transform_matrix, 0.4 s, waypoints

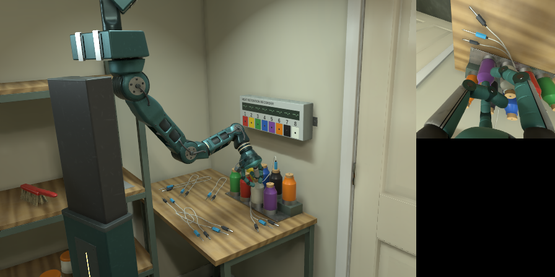R 535 -232 175, 23 -17 -96, 57 82 -1, 30, tips 0 29 107, 17 10 152, -18 10 152. Base. Camera -727 -948 755, 77 59 -25, 60 -80 -5
matrix: -0.791 0.568 0.227 0.535 0.542 0.823 -0.168 -0.232 -0.282 -0.010 -0.959 0.175; gripper: 0.030; thumb: 0.000 0.029 0.107; index: 0.017 0.010 0.152; middle: -0.018 0.010 0.152
base: 0.000 0.000 0.000

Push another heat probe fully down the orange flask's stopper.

matrix: -0.948 0.298 -0.113 0.515 0.318 0.888 -0.331 -0.245 0.002 -0.350 -0.937 0.166; thumb: 0.000 0.029 0.106; middle: -0.018 0.011 0.152
